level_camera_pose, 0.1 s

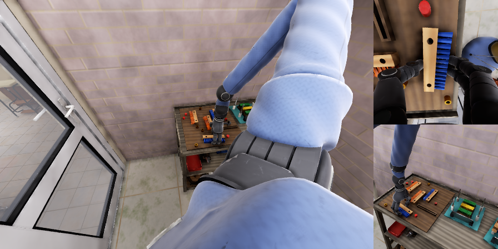R 195 697 564, 0 100 0, 3 0 -100, 52, tips 0 -38 176, 15 36 178, -15 36 178. Base. Head -46 44. Camera 734, 0 70 71, 100 0 0
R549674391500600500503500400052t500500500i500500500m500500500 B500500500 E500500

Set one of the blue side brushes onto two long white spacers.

R549674391500600500503500400036t500514497i500489498m500489498
